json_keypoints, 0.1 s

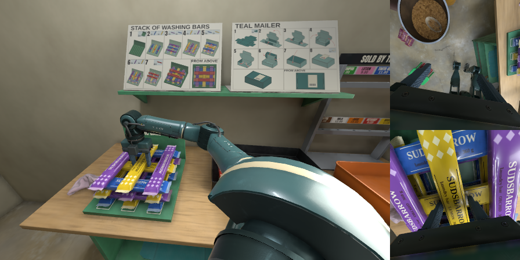R 540 -313 119, 1 0 -100, -87 -50 -1, 59. L 423 228 361, 0 0 -100, 0 -100 0, 110. Base. Head -55 26. Camera 82 -75 507, 52 -74 -44, -82 -57 0
{"right": {"points": [539.6, -313.0, 238.8, 574.5, -293.4, 119.0, 506.3, -332.6, 118.6]}, "left": {"points": [423.0, 228.4, 480.6, 423.0, 163.3, 360.7, 423.0, 293.3, 360.6]}, "base": [0.0, 0.0, 0.000], "head": [-0.960, 0.455]}

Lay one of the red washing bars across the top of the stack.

{"right": {"points": [538.6, -313.6, 252.8, 573.6, -294.0, 133.0, 505.5, -333.2, 132.5]}, "left": {"points": [423.1, 228.3, 480.7, 423.1, 163.3, 360.7, 423.1, 293.3, 360.7]}}
